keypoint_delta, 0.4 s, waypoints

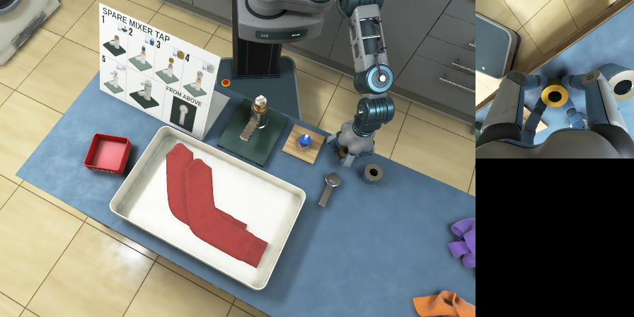R 348 1036 460, 0 100 0, -29 0 -96, 43, tips 0 -31 157, 31 0 157, 0 32 157, -31 0 157. Base. Camera 1057, 0 92 39, 100 0 0

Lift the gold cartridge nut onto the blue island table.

R500454500523499512479499487t500490500i510500500m500510500r490500500 B500500500
